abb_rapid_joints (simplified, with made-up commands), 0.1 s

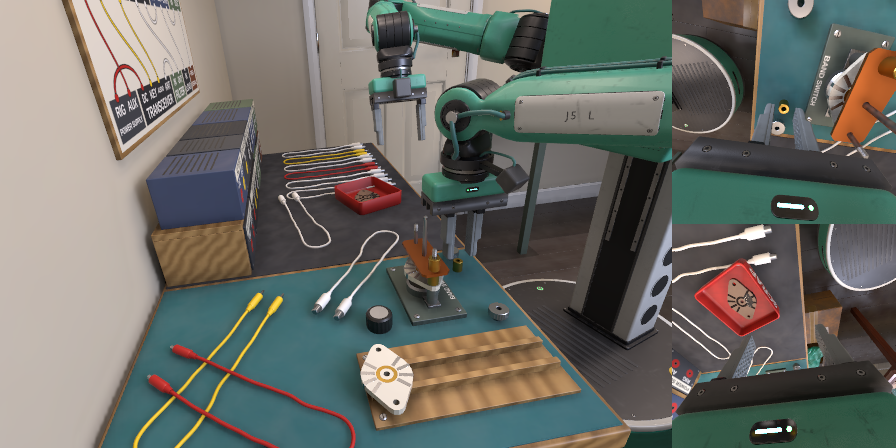R joints 113 56 -108 122 -76 69 -10, 494 -197 138, 7 26 -96, -96 29 1, 80. L joints 90 30 -95 98 89 -85 142, 584 99 41, 0 1 -100, 96 -29 -1, 25. Torso joints 487. Base. Camera 956 490 359, -35 -82 -46, -90 43 -7
T_ROB_R: MoveAbsJ [113.0,55.9,-108.1,122.0,-75.5,69.1,-10.4], v10, fine, tool0;
T_ROB_R: g_MoveTo 79.6;
T_ROB_L: MoveAbsJ [90.4,30.0,-95.5,98.4,89.4,-85.2,141.6], v10, fine, tool0;
T_ROB_L: g_MoveTo 25.4;
Set_torso [487.2];
Set_base [0.0,0.0,0.0];

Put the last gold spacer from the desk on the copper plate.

T_ROB_L: MoveAbsJ [89.3,29.8,-95.9,98.2,88.3,-84.4,141.6], v60, fine, tool0;
Set_base [-0.2,0.2,0.0];
